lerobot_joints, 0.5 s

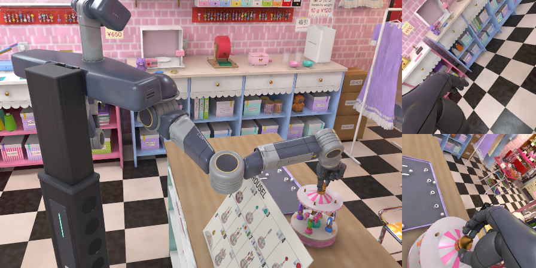R joints 101 76 -70 58 94 -72 -46, 341 -684 203, 0 0 -100, 100 -5 0, 26, tips 15 27 124, 24 67 125, 6 67 125, -10 40 66, -22 39 60. L joints 21 27 11 122 1 -112 -9, 410 368 218, 0 0 -100, -92 -39 1, 96, tips 15 12 123, 21 -106 124, 4 -106 125, -13 -107 122, -28 -104 102. Torso joints 616. Base. Camera -703 -842 858, 77 47 -44, 53 -85 3
{"right_j1.pos": 100.7, "right_j2.pos": 76.0, "right_j3.pos": -70.3, "right_j4.pos": 58.3, "right_j5.pos": 93.7, "right_j6.pos": -71.9, "right_j7.pos": -45.8, "right_grip.pos": 27, "right_thumb_x.pos": 15.0, "right_thumb_y.pos": 26.5, "right_thumb_z.pos": 124.3, "right_index_x.pos": 23.7, "right_index_y.pos": 67.0, "right_index_z.pos": 125.3, "right_middle_x.pos": 6.1, "right_middle_y.pos": 67.1, "right_middle_z.pos": 125.3, "right_ring_x.pos": -10.2, "right_ring_y.pos": 39.8, "right_ring_z.pos": 65.8, "right_little_x.pos": -21.7, "right_little_y.pos": 38.8, "right_little_z.pos": 59.6, "left_j1.pos": 20.9, "left_j2.pos": 27.0, "left_j3.pos": 11.1, "left_j4.pos": 122.2, "left_j5.pos": 0.8, "left_j6.pos": -112.5, "left_j7.pos": -8.7, "left_grip.pos": 100, "left_thumb_x.pos": 15.0, "left_thumb_y.pos": 12.0, "left_thumb_z.pos": 123.1, "left_index_x.pos": 21.1, "left_index_y.pos": -105.7, "left_index_z.pos": 124.2, "left_middle_x.pos": 4.0, "left_middle_y.pos": -106.2, "left_middle_z.pos": 125.3, "left_ring_x.pos": -12.6, "left_ring_y.pos": -106.9, "left_ring_z.pos": 121.5, "left_little_x.pos": -28.2, "left_little_y.pos": -104.4, "left_little_z.pos": 102.2, "t1.pos": 616.1, "forward.pos": 0.0, "left.pos": 0.0, "turn_left.pos": 0.0}

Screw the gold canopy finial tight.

{"right_j1.pos": 100.7, "right_j2.pos": 76.1, "right_j3.pos": -70.2, "right_j4.pos": 58.3, "right_j5.pos": 93.7, "right_j6.pos": -71.9, "right_j7.pos": -45.8, "right_grip.pos": 5, "right_thumb_x.pos": 15.9, "right_thumb_y.pos": 36.4, "right_thumb_z.pos": 122.6, "right_index_x.pos": 23.0, "right_index_y.pos": 61.0, "right_index_z.pos": 124.8, "right_middle_x.pos": 6.1, "right_middle_y.pos": 60.9, "right_middle_z.pos": 124.8, "right_ring_x.pos": -10.2, "right_ring_y.pos": 40.8, "right_ring_z.pos": 63.8, "right_little_x.pos": -20.7, "right_little_y.pos": 38.8, "right_little_z.pos": 57.6, "left_j1.pos": 20.9, "left_j2.pos": 27.0, "left_j3.pos": 11.1, "left_j4.pos": 122.3, "left_j5.pos": 0.8, "left_j6.pos": -112.5, "left_j7.pos": -8.7, "left_grip.pos": 100, "left_thumb_x.pos": 15.0, "left_thumb_y.pos": 12.0, "left_thumb_z.pos": 123.1, "left_index_x.pos": 21.1, "left_index_y.pos": -105.7, "left_index_z.pos": 124.2, "left_middle_x.pos": 4.0, "left_middle_y.pos": -106.2, "left_middle_z.pos": 125.3, "left_ring_x.pos": -12.6, "left_ring_y.pos": -106.9, "left_ring_z.pos": 121.5, "left_little_x.pos": -28.2, "left_little_y.pos": -104.4, "left_little_z.pos": 102.2, "t1.pos": 616.1, "forward.pos": 0.0, "left.pos": 0.0, "turn_left.pos": 0.0}
